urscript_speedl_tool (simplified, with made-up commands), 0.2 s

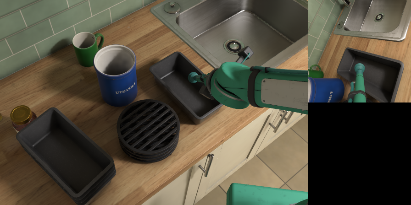R 114 799 632, -18 74 65, 84 46 -29, 40. Camera 911, 0 83 56, 100 0 0

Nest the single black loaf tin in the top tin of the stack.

speedl(in_tool([-0.001, -0.002, 0.025, -0.33, -0.39, 0.02]), a=5)
rq_move(0)
